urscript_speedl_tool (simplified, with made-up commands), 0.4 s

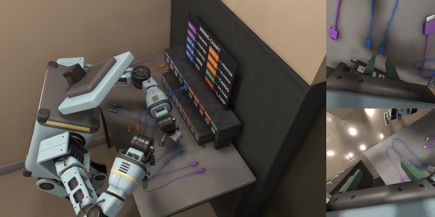R -67 1147 689, 0 100 1, -10 -1 99, 110. L 75 1324 999, 24 94 24, -72 0 70, 29. Base. Camera 1388, 1 74 68, 100 -1 0

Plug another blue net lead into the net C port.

right: speedl(in_tool([0.000, 0.000, 0.000, 0.00, 0.00, 0.00]), a=5)
right: rq_move(0)
left: speedl(in_tool([0.012, 0.000, 0.041, 0.00, 0.00, 0.00]), a=5)
left: rq_move(188)
set_base([0.000, 0.000, 0.000])
